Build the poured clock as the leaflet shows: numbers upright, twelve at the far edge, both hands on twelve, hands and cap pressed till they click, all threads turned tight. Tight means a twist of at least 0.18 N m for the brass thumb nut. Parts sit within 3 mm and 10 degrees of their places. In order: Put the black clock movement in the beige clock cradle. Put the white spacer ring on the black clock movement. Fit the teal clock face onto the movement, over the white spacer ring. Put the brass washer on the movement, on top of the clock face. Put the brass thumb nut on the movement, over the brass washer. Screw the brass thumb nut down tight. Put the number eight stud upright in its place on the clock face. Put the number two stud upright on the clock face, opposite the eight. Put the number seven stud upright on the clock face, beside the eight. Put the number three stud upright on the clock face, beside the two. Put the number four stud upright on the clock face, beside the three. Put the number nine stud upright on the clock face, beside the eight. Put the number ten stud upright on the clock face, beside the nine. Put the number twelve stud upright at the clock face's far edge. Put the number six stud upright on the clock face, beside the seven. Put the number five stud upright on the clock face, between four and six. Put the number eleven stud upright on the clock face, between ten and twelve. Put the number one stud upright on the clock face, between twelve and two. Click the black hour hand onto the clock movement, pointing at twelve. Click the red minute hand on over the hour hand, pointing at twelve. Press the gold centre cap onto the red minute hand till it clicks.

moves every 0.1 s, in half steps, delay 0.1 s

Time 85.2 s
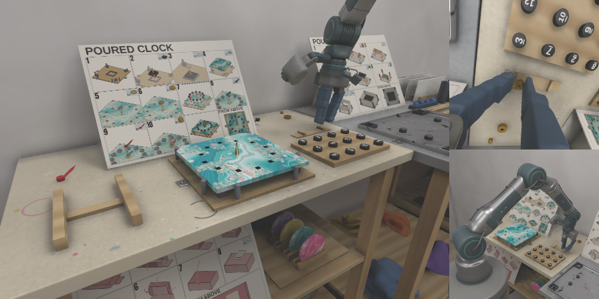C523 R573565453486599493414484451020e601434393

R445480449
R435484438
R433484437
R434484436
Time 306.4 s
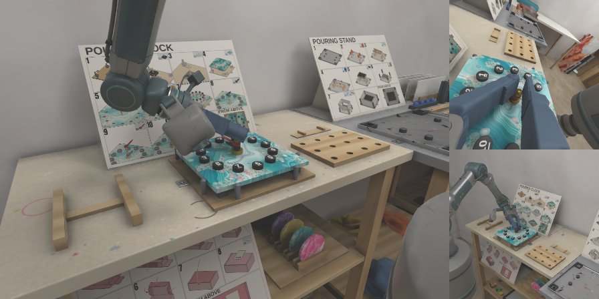C523 R513552392586547519530484406011e502449337

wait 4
R500498498
R500500498500500500510
R500500498500500500506
hold
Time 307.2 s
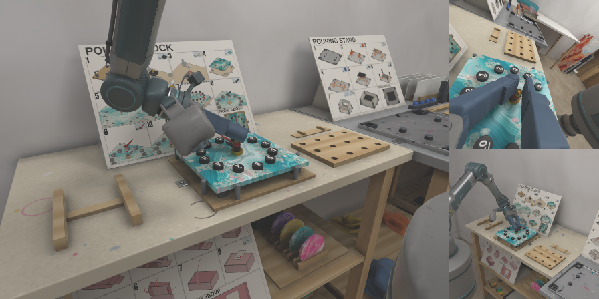C523 R513553392586547519530484406011e501450337

hold
hold
hold
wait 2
R501494496
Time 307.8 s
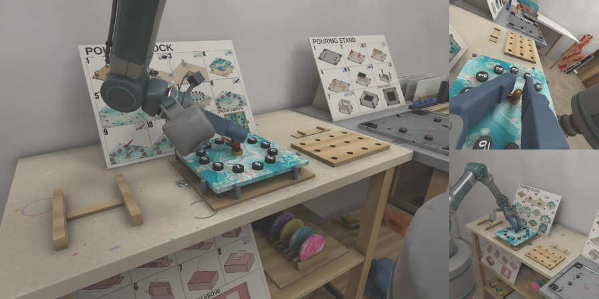C523 R513553392586547519530484406017e501450337

R501488496
R501472494
R498454491500500500540
R488434474500500500540
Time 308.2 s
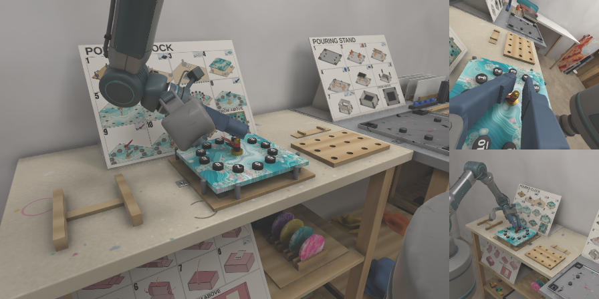C523 R513549392586547519530484406017e502448336

R476420457500502500540
R463412437500502500540
R458412429500500500529
R466430440
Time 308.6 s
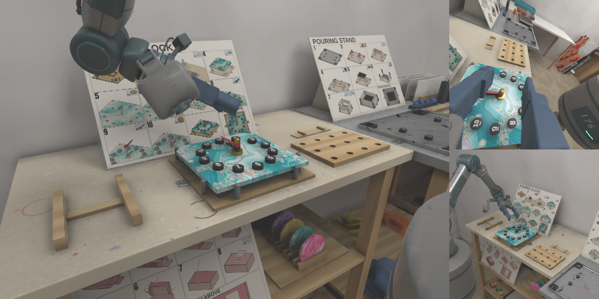C523 R507533382586547519530484406058e503437328

R477452459
R490476481
R498490493
hold
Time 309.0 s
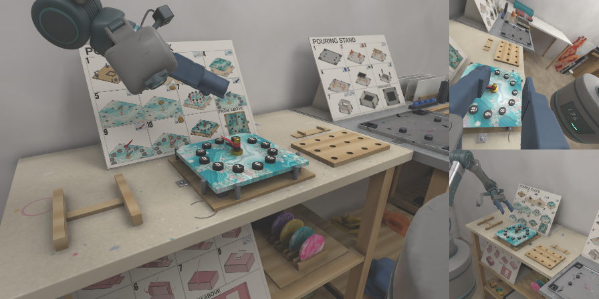C523 R503524374586547520530484406060e504430320

hold
hold
hold
hold
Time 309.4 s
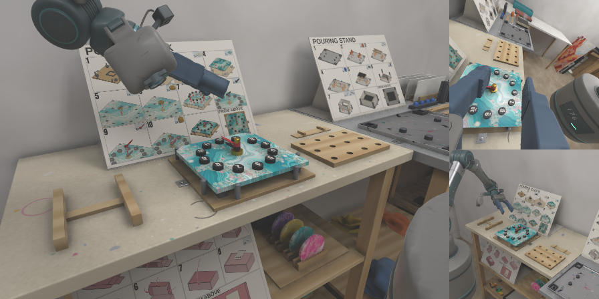C523 R503524374586547519530484406060e504430320

hold
hold
hold
hold
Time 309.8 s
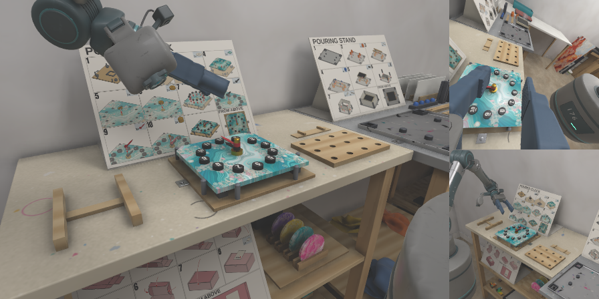C523 R503524374586547519530484406060e504430320

done
